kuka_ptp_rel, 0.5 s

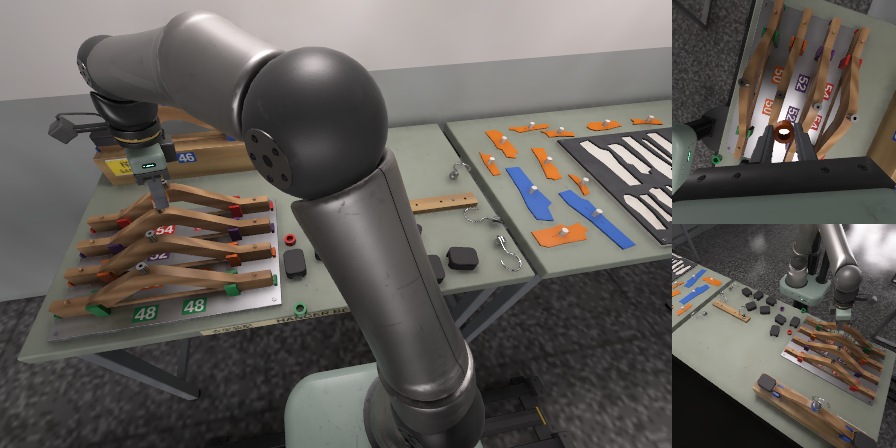R joints -38 25 4 81 10 71 -74, 437 400 222, -8 18 -98, 92 39 -1, 27. Torso joints 422. Base. Camera 7 138 627, 61 -10 -79, -16 -99 0

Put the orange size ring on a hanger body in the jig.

PTP_REL {A1 0.57, A2 2.67, A3 3.47, A4 0.78, A5 3.75, A6 -3.56, A7 -5.44}
GRIP(0.0)
